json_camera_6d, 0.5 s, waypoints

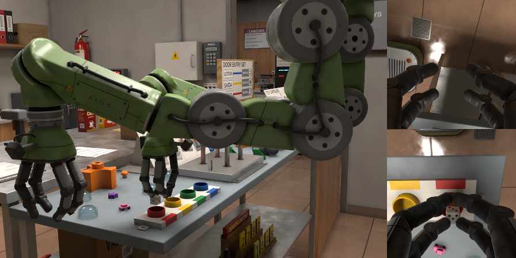R -80 153 997, 2 99 15, -47 14 -87, 0, tips 18 -5 146, 18 8 146, -18 13 147, -18 -9 147. L -252 143 722, 2 99 15, -94 -3 33, 32, tips 19 24 147, 18 -24 147, -18 -24 147, -18 25 147. Base. Camera 1241, -2 -99 -15
{"right": {"position": [-0.080, 0.153, 0.997], "rotation": [0.882, 0.049, -0.469, -0.471, 0.139, -0.871], "gripper": 0.000, "thumb": [0.018, -0.005, 0.146], "index": [0.018, 0.008, 0.146], "middle": [-0.018, 0.013, 0.147], "ring": [-0.018, -0.009, 0.147]}, "left": {"position": [-0.252, 0.143, 0.722], "rotation": [-0.328, 0.148, -0.933, -0.944, -0.031, 0.327], "gripper": 0.032, "thumb": [0.019, 0.024, 0.147], "index": [0.018, -0.024, 0.147], "middle": [-0.018, -0.024, 0.147], "ring": [-0.018, 0.025, 0.147]}, "base": [0.000, 0.000, 0.000]}

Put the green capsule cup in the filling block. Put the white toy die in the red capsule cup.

{"right": {"position": [-0.078, 0.178, 1.004], "rotation": [0.878, 0.059, -0.475, -0.478, 0.140, -0.867], "gripper": 0.000, "thumb": [0.018, -0.002, 0.145], "index": [0.018, 0.004, 0.144], "middle": [-0.018, 0.005, 0.144], "ring": [-0.018, -0.002, 0.144]}, "left": {"position": [-0.251, 0.143, 0.722], "rotation": [-0.328, 0.148, -0.933, -0.944, -0.032, 0.327], "gripper": 0.033, "thumb": [0.019, 0.024, 0.147], "index": [0.018, -0.024, 0.147], "middle": [-0.018, -0.024, 0.147], "ring": [-0.018, 0.025, 0.147]}, "base": [0.000, 0.000, 0.000]}
